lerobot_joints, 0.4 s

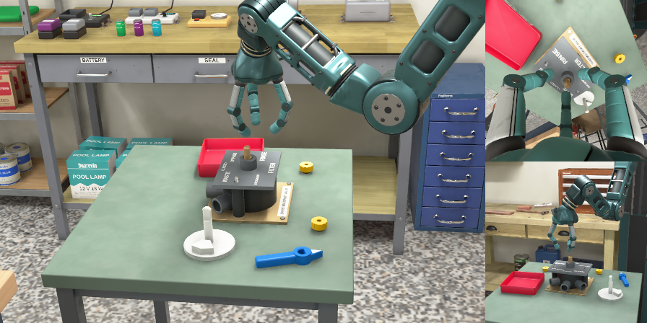R joints -3 22 104 -31 -98 -140, 520 -37 1017, 0 0 -100, -64 77 -1, 44, tips 0 -31 153, 26 15 152, -26 15 153. Torso joints 789. Base. Camera -54 965 1485, 47 -77 -43, -86 -50 -4
{"j1.pos": -2.7, "j2.pos": 22.4, "j3.pos": 104.0, "j4.pos": -31.4, "j5.pos": -97.9, "j6.pos": -139.5, "grip.pos": 30, "thumb_x.pos": 0.0, "thumb_y.pos": -30.8, "thumb_z.pos": 152.5, "index_x.pos": 26.3, "index_y.pos": 15.2, "index_z.pos": 152.4, "middle_x.pos": -26.3, "middle_y.pos": 15.2, "middle_z.pos": 152.5, "t1.pos": 788.6, "forward.pos": 0.0, "left.pos": 0.0, "turn_left.pos": 0.0}

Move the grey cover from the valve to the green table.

{"j1.pos": -6.2, "j2.pos": 21.1, "j3.pos": 99.3, "j4.pos": -30.6, "j5.pos": -92.6, "j6.pos": -136.4, "grip.pos": 28, "thumb_x.pos": 0.0, "thumb_y.pos": -27.8, "thumb_z.pos": 152.5, "index_x.pos": 24.3, "index_y.pos": 14.2, "index_z.pos": 152.4, "middle_x.pos": -23.3, "middle_y.pos": 14.2, "middle_z.pos": 152.5, "t1.pos": 788.6, "forward.pos": 0.0, "left.pos": 0.0, "turn_left.pos": 0.0}
